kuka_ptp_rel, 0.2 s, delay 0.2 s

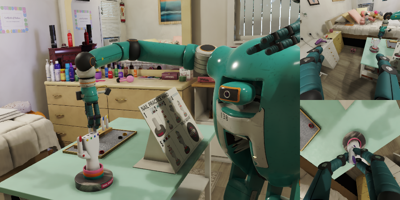R joints 89 78 -77 86 -80 87 127, 501 -377 223, -2 0 -100, 16 99 -1, 0, tips 0 -7 144, 12 15 148, -12 -1 143. L joints 24 81 42 139 -79 68 -74, 355 230 509, 73 -57 -37, -65 -74 -15, 126, tips 0 75 145, 12 -74 147, -12 -74 147. Torso joints 476. Base. Camera 969 648 564, -57 -79 -23, -80 59 -5

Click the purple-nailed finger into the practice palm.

R: PTP_REL {A1 -0.46, A2 -0.32, A3 -0.11, A4 -0.35, A5 -0.22, A6 -0.51, A7 -0.18}
R: SET_thumb({thumb_x 0.0, thumb_y -1.3, thumb_z 0.4})
R: SET_index({index_x 0.0, index_y -0.2, index_z -1.2})
L: PTP_REL {A1 0.13, A2 0.25, A3 -0.34, A4 -0.09, A5 -0.09, A6 -0.25, A7 0.05}
